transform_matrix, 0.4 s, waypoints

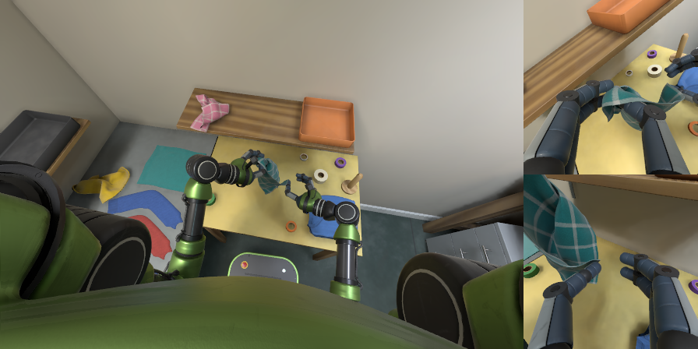R 445 -75 249, 81 45 -37, 52 -85 11, 26, tips 0 -22 146, 12 21 147, -12 21 147. L 466 62 350, 78 -41 -47, -61 -68 -41, 0, tips 0 4 142, 12 -5 145, -12 -6 144. Base. Camera 94 8 957, 45 6 -89, 13 -99 0
right matrix: 0.262 0.523 0.811 0.445 0.281 -0.845 0.454 -0.075 0.923 0.109 -0.368 0.249; gripper: 0.026; thumb: 0.000 -0.022 0.146; index: 0.012 0.021 0.147; middle: -0.012 0.021 0.147
left matrix: 0.150 -0.607 0.781 0.466 -0.605 -0.680 -0.413 0.062 0.782 -0.411 -0.469 0.350; gripper: 0.000; thumb: 0.000 0.004 0.142; index: 0.012 -0.005 0.145; middle: -0.012 -0.006 0.144
base: 0.000 0.000 0.000

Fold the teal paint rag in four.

right matrix: 0.262 0.524 0.811 0.443 0.281 -0.845 0.455 -0.076 0.923 0.108 -0.369 0.249; gripper: 0.028; thumb: 0.000 -0.023 0.146; index: 0.012 0.022 0.147; middle: -0.012 0.022 0.147
left matrix: 0.150 -0.607 0.781 0.466 -0.605 -0.681 -0.413 0.062 0.782 -0.411 -0.469 0.350; gripper: 0.001; thumb: 0.000 -0.011 0.134; index: 0.012 0.007 0.138; middle: -0.012 0.006 0.139
base: 0.000 0.000 0.001
